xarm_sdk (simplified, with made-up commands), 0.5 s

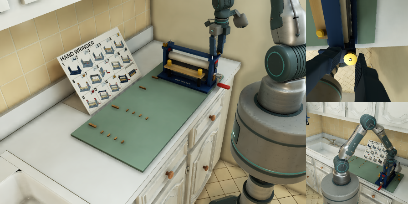R 260 -406 199, -6 -2 -100, -64 -77 5, 34. Base. Camera 290 936 852, 18 -78 -60, -98 -22 -2
arm.set_servo_cartesian([260.0, -406.2, 199.3, 177.2, 1.8, -39.6])
arm.set_gripper_position(318)
base.move(0.0, 0.0, 0.0)

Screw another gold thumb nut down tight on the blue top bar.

arm.set_servo_cartesian([273.9, -409.6, 199.4, 177.0, -0.4, 19.7])
base.move(0.2, 0.1, 0.0)
